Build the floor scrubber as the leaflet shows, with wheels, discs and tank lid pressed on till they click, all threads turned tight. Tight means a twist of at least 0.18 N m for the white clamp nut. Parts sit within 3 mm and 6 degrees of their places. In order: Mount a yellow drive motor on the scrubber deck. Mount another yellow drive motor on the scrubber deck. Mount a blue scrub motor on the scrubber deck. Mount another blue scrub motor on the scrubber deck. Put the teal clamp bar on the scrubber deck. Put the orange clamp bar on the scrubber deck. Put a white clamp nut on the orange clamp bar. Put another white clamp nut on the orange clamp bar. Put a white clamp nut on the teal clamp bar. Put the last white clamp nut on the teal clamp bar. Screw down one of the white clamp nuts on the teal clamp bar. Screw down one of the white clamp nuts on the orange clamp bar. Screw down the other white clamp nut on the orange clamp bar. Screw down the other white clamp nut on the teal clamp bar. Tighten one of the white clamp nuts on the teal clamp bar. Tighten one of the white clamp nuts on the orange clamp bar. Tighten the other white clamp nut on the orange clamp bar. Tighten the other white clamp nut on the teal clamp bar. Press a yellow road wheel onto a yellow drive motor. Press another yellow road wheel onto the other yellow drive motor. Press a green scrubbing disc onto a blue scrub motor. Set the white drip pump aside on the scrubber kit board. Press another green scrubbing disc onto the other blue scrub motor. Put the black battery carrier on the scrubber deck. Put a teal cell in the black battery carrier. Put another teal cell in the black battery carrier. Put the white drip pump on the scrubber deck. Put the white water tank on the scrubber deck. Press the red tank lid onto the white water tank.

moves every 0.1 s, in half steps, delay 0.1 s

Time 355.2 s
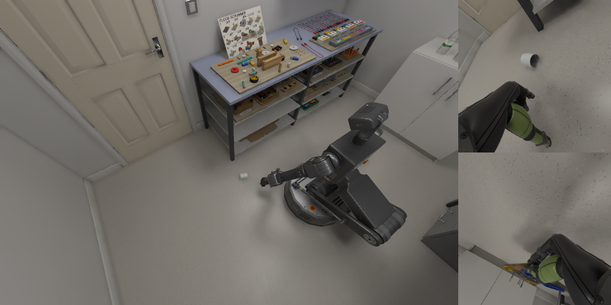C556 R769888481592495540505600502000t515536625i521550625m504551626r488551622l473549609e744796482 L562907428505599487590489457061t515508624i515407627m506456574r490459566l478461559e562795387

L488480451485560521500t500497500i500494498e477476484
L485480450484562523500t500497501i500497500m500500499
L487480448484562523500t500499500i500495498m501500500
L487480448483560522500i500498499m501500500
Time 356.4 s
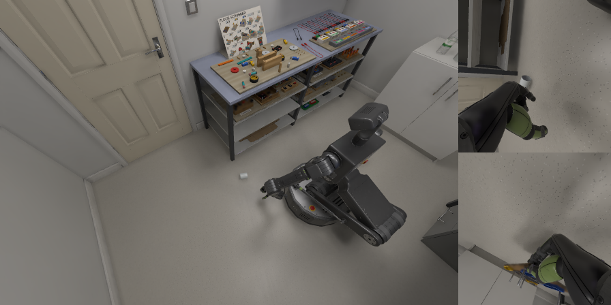C556 R769888481592495540505600502000t516536625i521550625m504551626r488551622l473549609e744796482 L552897402448584486509489401036t515488625i515417627m506456571r490460563l479461557e553784368

L500500500r500500502
Lr500500501
B506500500
B518500500
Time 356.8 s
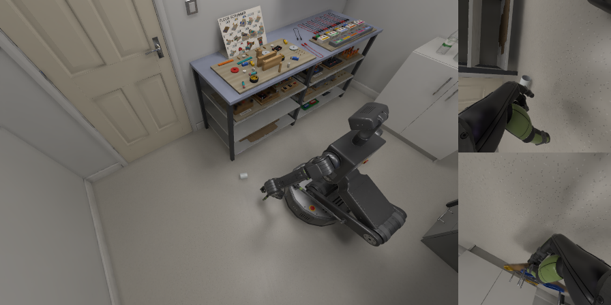C556 R769888481592495540505600502000t516536625i521550625m504551626r488551622l473549609e744796482 L552897402448584486509490401057t515503624i515404626m506456574r490460566l479461559e553784368

B531500500
B542500500
B550499500
B557499500
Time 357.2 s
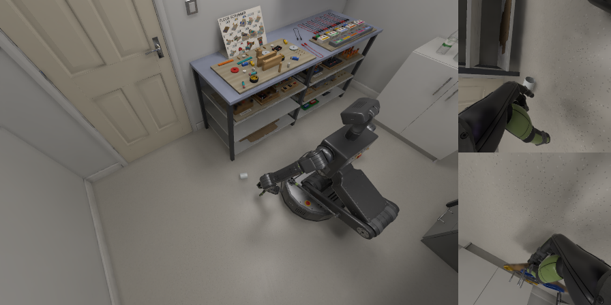C556 R761888493592495540505600502000t516536625i521550625m504551626r488551622l473549609e737796492 L544897414448584486509490401058t515503624i515404626m506456574r490460566l479461559e547784378

B562499500
B564500500
B565500500
B561500500
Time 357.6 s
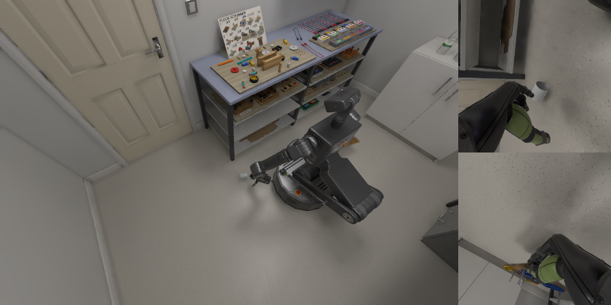C556 R747888516592495540505600502000t516536625i521550625m504551626r488551622l473549609e723796514 L530897437448584486509489401058t515503624i515404626m506456574r490460566l479461559e532784400

B555499500
B547499500
B537500500
B526500500
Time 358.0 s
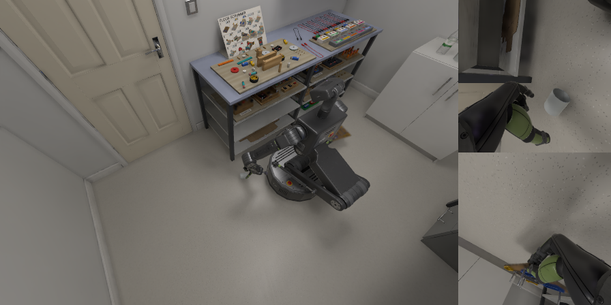C556 R734888535592495539505600502000t516536625i521550625m504551626r488551622l473549609e710796534 L517897456448584486509489401058t515503624i515404626m506456574r490460566l479461559e519784420

B514500500
hold
hold
hold
